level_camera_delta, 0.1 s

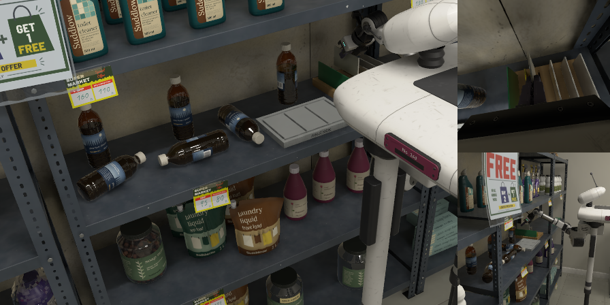R 345 766 1784, -31 71 63, 90 0 44, 3. Base. Camera 1881, -5 54 84, 100 10 0

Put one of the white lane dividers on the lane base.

R478463466503499500497 B500500500
